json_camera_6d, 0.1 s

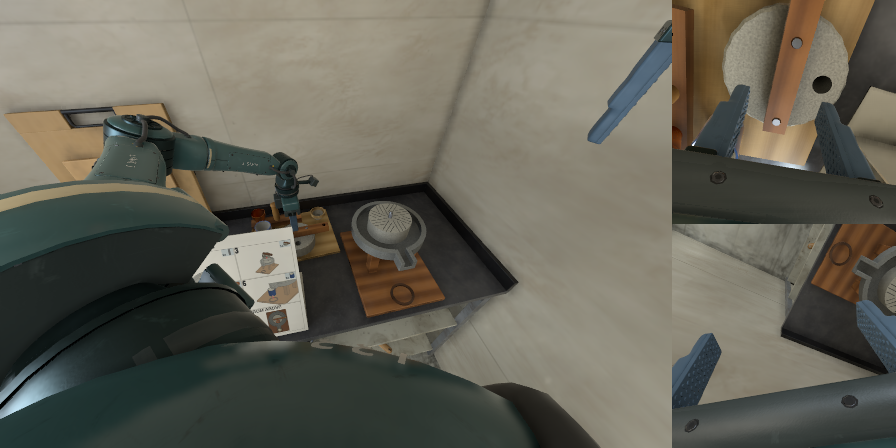R 294 -62 180, 0 71 71, -77 -45 45, 110. L -143 -9 756, 0 71 71, 27 68 -68, 54. Base. Head 39 45. Camera 655, 0 -71 -71
{"right": {"position": [0.294, -0.062, 0.180], "rotation": [-0.634, 0.547, -0.546, -0.773, -0.449, 0.448], "gripper": 0.110}, "left": {"position": [-0.143, -0.009, 0.756], "rotation": [0.962, -0.191, 0.196, 0.274, 0.681, -0.679], "gripper": 0.054}, "base": [0.000, 0.000, 0.000], "head": [0.687, 0.787]}

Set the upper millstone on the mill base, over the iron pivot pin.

{"right": {"position": [0.294, -0.062, 0.180], "rotation": [-0.635, 0.547, -0.546, -0.773, -0.450, 0.448], "gripper": 0.110}, "left": {"position": [-0.143, -0.008, 0.758], "rotation": [0.962, -0.190, 0.196, 0.273, 0.682, -0.679], "gripper": 0.054}, "base": [0.000, 0.000, 0.000], "head": [0.687, 0.786]}
